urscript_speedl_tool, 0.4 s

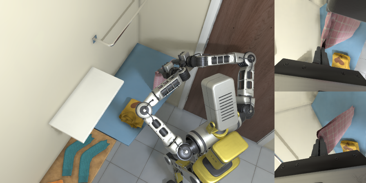R 227 1226 931, -62 63 47, 39 77 -51, 2. L 138 1225 861, -52 64 56, 40 77 -51, 2. Base. Camera 1554, 0 86 50, 100 0 0

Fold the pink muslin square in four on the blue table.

speedl(in_tool([0.015, 0.000, 0.001, -0.05, -0.27, -0.24]), a=5) # right
rq_move(255) # right
speedl(in_tool([0.016, 0.027, -0.029, 0.00, -0.28, -0.23]), a=5) # left
rq_move(255) # left
set_base([0.000, 0.000, 0.000])
